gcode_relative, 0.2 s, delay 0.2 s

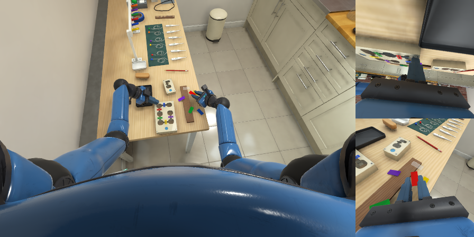R 620 -116 48, 66 52 -55, 72 -64 26, 19. L 569 124 48, 1 -70 -72, 100 2 0, 0. Camera 91 -1 821, 43 -1 -90, -1 -100 0

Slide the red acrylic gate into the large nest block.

T1 G91 G1 X-15.3 Y32.1 Z9.2 A-16.7 B-7.7 C10.2 S13.2
